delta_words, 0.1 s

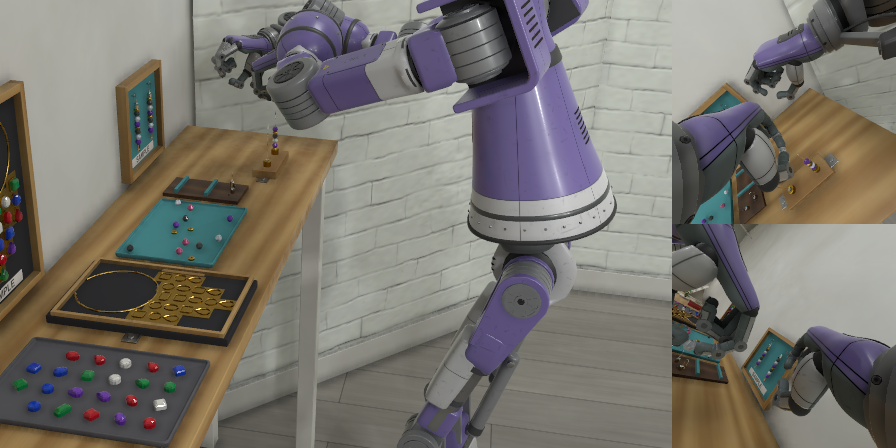R -211 573 1839, -47 74 -47, -53 -67 -52, 8, tips 17 31 106, 18 64 108, 6 43 74, -10 40 66. L -104 595 1778, 0 100 0, 94 0 -34, 1, tips 18 -35 106, 18 -58 107, 6 -43 68, -10 -41 61. Base. Camera 729, 2 44 90, 100 -4 0

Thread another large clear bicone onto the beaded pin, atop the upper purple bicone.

R right 0 open 1t500499500i500500500m500500500r500500501 L right 3 down 13 away 9 tipaway 0 close 1t500499500i500502499m500500500r500500500 B500500500
